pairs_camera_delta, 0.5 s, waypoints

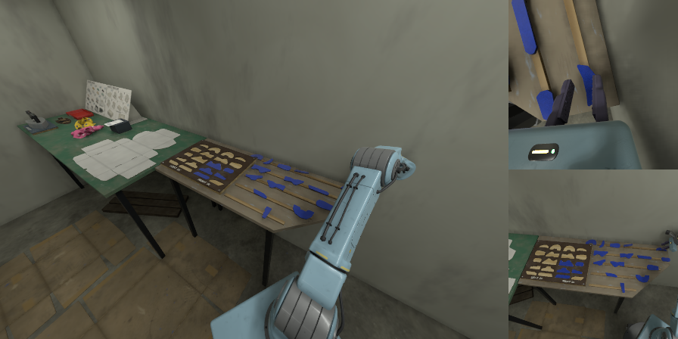R 488 60 838, -49 35 80, 59 -55 60, 29. Head -26 38. Camera 620, 0 -79 -62

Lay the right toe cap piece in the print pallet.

position x=+11 y=+8 z=+3 rotation rx=+0.4 ry=+0.3 rz=+0.6
